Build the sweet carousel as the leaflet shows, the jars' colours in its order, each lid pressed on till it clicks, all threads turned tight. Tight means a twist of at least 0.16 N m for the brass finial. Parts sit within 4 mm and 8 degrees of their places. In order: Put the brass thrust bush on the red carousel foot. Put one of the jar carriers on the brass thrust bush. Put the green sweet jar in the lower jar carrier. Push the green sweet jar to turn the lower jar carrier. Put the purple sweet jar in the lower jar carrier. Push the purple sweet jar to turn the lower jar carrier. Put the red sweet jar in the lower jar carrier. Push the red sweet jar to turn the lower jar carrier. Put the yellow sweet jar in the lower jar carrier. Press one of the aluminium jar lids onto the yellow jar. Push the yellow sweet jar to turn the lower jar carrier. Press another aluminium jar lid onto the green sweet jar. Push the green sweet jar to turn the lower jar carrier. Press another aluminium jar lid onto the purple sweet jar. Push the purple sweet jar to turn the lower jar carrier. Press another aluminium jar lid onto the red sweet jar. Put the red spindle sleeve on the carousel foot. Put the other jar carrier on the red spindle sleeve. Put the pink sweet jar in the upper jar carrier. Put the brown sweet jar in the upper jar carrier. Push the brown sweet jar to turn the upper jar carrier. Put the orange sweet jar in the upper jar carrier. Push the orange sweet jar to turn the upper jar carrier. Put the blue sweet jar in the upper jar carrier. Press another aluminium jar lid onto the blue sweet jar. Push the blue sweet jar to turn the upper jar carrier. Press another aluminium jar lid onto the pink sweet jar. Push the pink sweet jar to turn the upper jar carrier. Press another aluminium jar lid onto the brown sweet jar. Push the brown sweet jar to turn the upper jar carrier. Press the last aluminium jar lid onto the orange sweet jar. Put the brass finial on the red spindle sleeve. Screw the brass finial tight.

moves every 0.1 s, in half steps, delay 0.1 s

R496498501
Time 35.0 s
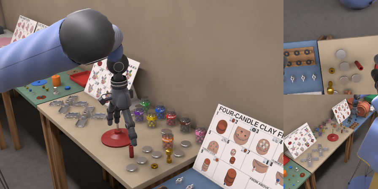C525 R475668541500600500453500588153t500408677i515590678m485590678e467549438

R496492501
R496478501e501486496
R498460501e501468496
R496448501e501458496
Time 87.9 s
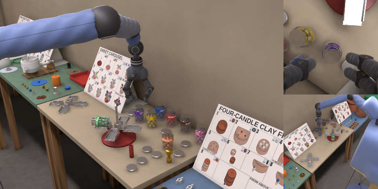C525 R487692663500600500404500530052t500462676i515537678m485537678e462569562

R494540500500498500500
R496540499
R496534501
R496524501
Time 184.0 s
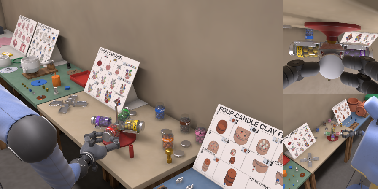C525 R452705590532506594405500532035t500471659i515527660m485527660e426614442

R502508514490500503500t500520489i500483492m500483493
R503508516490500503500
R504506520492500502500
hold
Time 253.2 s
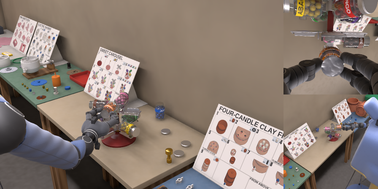C525 R454676588521500598402500521030t500474675i515527679m485527678e414597428

Rt500516495i500481493m500483493
hold
R498500501
R501506502
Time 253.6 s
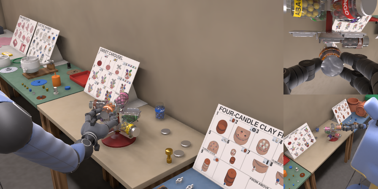C525 R453676589521498598402500521031t500474676i515527678m485527678e416598430

R501512504502498499500
R499516504
R500518506
R500514506t500519493i500479492m500481492
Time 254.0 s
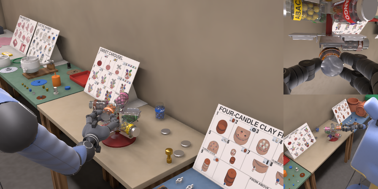C525 R454679589520498598402500520031t500474676i515526678m485527678e420600433

R498508507t500516495i500484495m500485495e506510507
R497502503t500505498i500494498m500495498
Rt500499500i500501500m500501500
Rt500498500i500502500m500502500
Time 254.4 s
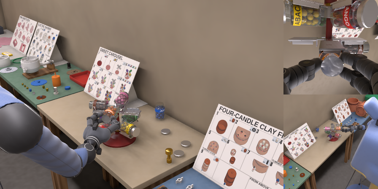C525 R454682590520497598402500520031t500473676i515527679m485527678e421601434

Rt500497500i500504500m500504500
Rt500496500i500504500m500505500
Rt500490501i500508500m500508500
Rt500491501m500506500
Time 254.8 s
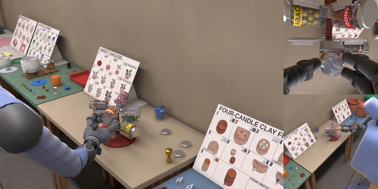C525 R454682590520497598402500520040t500469676i515531679m485531678e421601434

Rt500494500
Rt500499500
hold
R490498501498502501500
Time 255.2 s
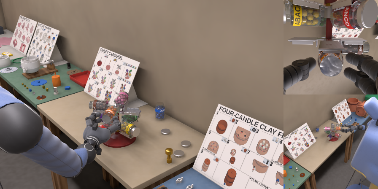C525 R454682590520497598402500520052t500462676i515537679m485536678e421601434

R480498502496506499500
R463498503494510500500
R450500507492512502500
R436500515494510502500
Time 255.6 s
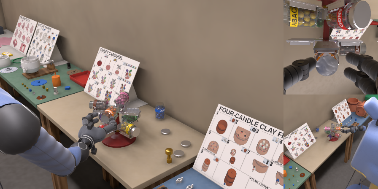C525 R449682590525501597403500525052t500462677i515537679m485536678e419601433

R428498526e504518505
R425498537e507530510
R426498547500500500500
R432498558
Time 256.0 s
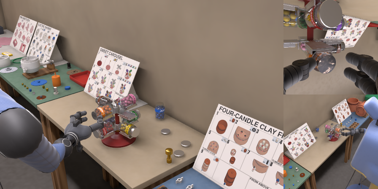C525 R435682596529503596404500529052t500462677i515537679m485536678e420605434

R444498565
R453498573
R462496576e543546560
R474496573e541540561
